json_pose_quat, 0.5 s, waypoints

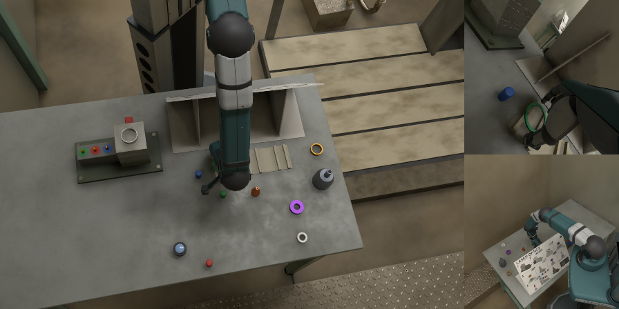R 390 -284 22, 6 11 -99, -87 50 0, 47, tips 15 4 124, 15 90 125, 6 43 74. Base. Camera 647 -678 1296, -18 32 -93, 75 65 8
{"arm": {"position": [0.390, -0.284, 0.022], "rotation": [0.056, -0.500, 0.864, 0.033], "gripper": 0.047, "thumb": [0.015, 0.004, 0.124], "index": [0.015, 0.090, 0.125], "middle": [0.006, 0.043, 0.074]}, "base": [0.000, 0.000, 0.000]}

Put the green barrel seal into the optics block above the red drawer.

{"arm": {"position": [0.390, -0.285, 0.021], "gripper": 0.042, "thumb": [0.015, 0.009, 0.124], "index": [0.015, 0.084, 0.125]}}
